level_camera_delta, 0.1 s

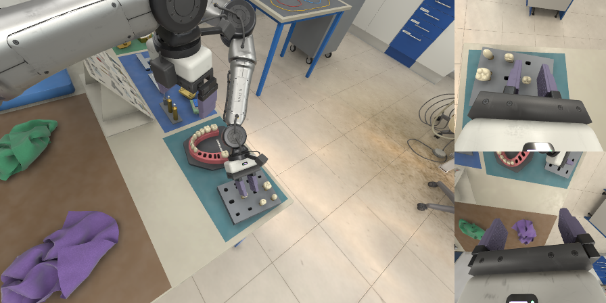R -43 276 318, 9 99 7, 80 -3 -60, 94. L 146 586 270, 35 58 -73, -90 0 -44, 31. Base. Camera 676, 11 82 57, 99 -13 0

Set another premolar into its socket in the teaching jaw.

R500500500 L500505500500501500500 B500500500
